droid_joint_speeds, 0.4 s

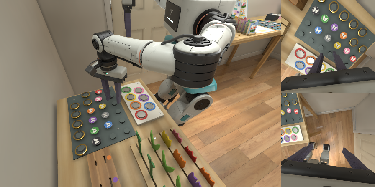R joints 116 40 -88 117 -64 97 -101, 348 -134 1030, 0 0 -100, 0 -100 0, 128. L joints 95 52 -101 106 -88 83 -64, 446 246 855, 0 0 -100, 88 -47 0, 42. Torso joints 310. Base. Camera 398 703 1285, -12 -74 -67, -99 14 2

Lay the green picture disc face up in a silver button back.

[0.00, 0.00, 0.00, -0.01, 0.01, 0.01, 0.00, 0.00, 0.04, 0.11, -0.08, -0.58, 0.08, -0.01, -0.70, 0.67, -0.003, 0.000, 0.000, 0.000]
